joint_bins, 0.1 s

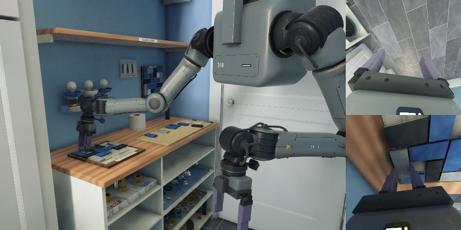R joints 29 19 39 57 -5 -81 -70, 525 -616 43, 19 -3 -98, -51 85 -12, 36. L joints -28 16 -16 131 12 -95 9, 267 218 55, 9 5 -99, 2 100 5, 94. Torso joints 535. Base. Camera 677 685 465, -45 -87 -21, -89 46 0

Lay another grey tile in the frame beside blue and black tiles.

128 128 128 126 128 130 128 0 128 128 128 128 128 128 128 255 128 128 128 128
